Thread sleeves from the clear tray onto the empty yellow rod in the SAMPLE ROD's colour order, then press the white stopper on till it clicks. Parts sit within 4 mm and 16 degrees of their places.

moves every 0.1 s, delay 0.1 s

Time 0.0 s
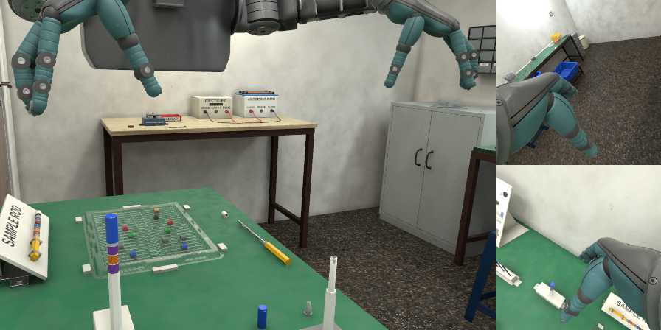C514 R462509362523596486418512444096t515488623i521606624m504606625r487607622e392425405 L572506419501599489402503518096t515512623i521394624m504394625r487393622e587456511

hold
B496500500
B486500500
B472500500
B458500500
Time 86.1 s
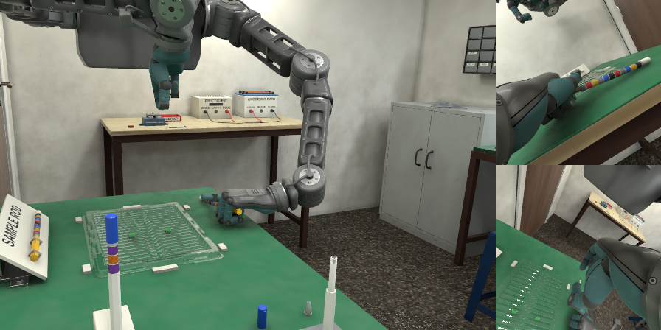C514 R459524457500600500470500595017t517525606i517569608m506544575r490540566e383469447 L487589461443582492578557526000t554400578i523453556m505455553r488457547e541506534

L502503500t502501500i500502507m500502509r500503509
L502502501t507503501i499494531m500496535r501499533
L502501501t509504502i500474546m500469556r500476554
L502502502i501462539m499456550r499462547
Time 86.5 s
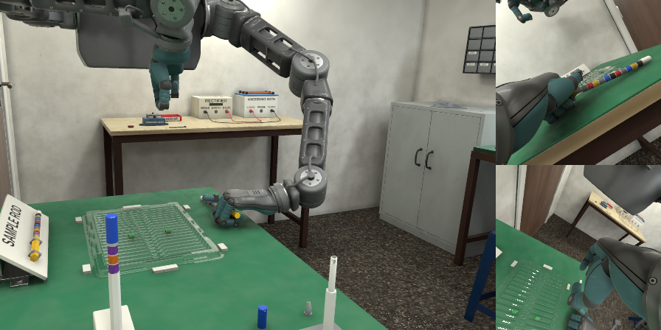C514 R459524457500600500470500595017t517525606i517569608m506544575r490540566e383469447 L488588461443582492578557526000t560402579i522450586m505454584r489458579e541505534

L498506504t504502501i502466520m500452529r498458528
L495501503i500484505m500467510r498470511
L495492501i500497500m500481502r498477504
L498478499500500500500i500502499m500504499r499493501
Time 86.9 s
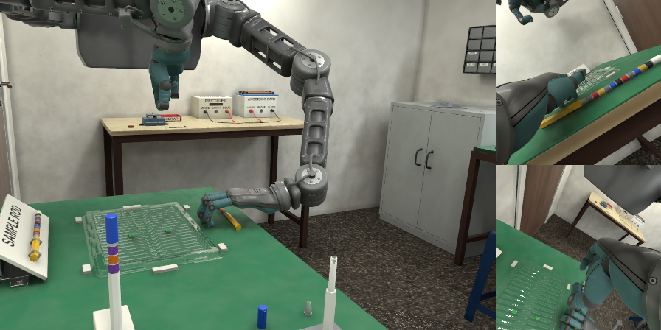C514 R458524457500600500470500595017t517525606i517569608m506544575r490540566e383469447 L487587462443582492578557526000t564404580i523418605m505402613r486412607e542505534

L501468499m500512498r501507499
L504464500m500513498r501513499
L505464501
L506467501r500504499e514477506
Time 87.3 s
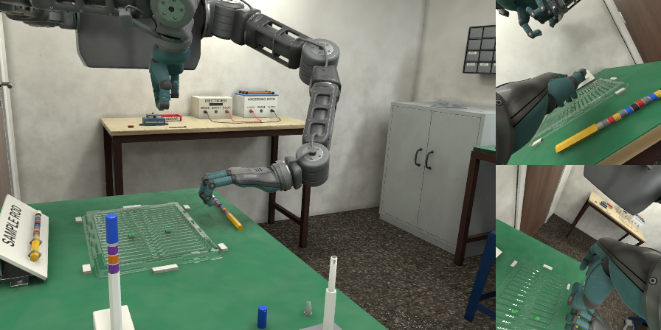C514 R459524457500600500470500595017t517525606i517569608m506544575r490540566e383469447 L489574461443582492578557526000t564404580i523419605m505415611r487420606e549496538

L506472501
L505480500
L504488501
L501494501
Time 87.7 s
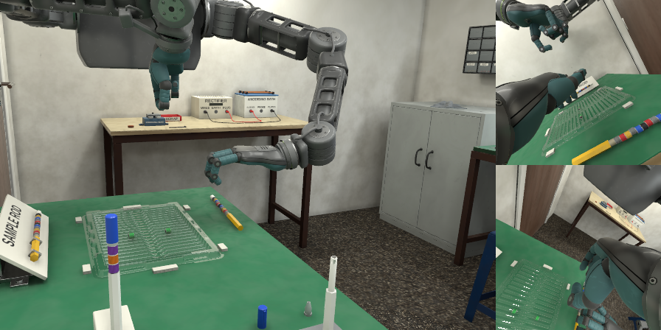C514 R459524457500600500470500595017t517525606i517569608m506544575r490540566e383469447 L491565462443582492578557526000t564404580i523419605m505416611r487421606e553490540

L501498500
hold
hold
hold
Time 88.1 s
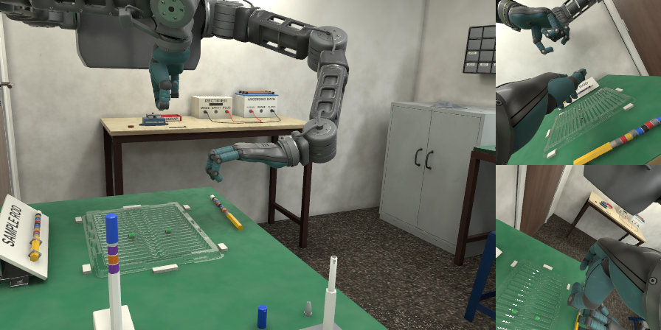C514 R459524457500600500470500595017t517525606i517569608m506544575r490540566e383469447 L491564462443582492578557526000t564404580i523419605m505416611r487421606e553490540

hold
hold
hold
hold
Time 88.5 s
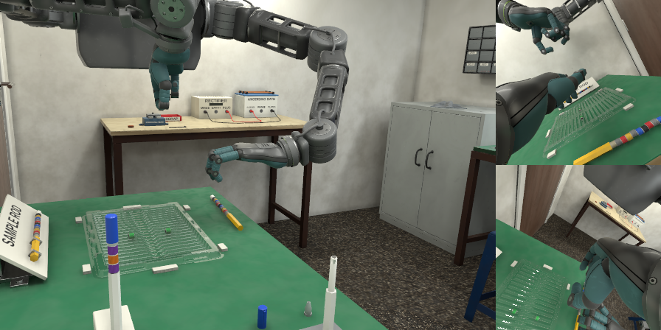C514 R459524457500600500470500595017t517525606i517569608m506544575r490540566e383469447 L491564462443582492578557526000t564404580i523419605m505416611r487421606e553490540

hold
hold
hold
hold
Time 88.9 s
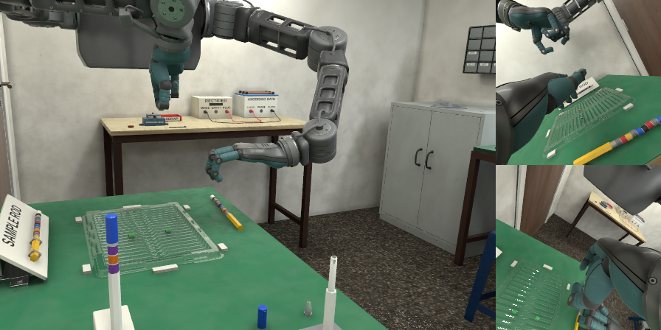C514 R459524457500600500470500595017t517525606i517569608m506544575r490540566e383469447 L491564462443582492578557526000t564404580i523419605m505416611r487421606e553490540

done
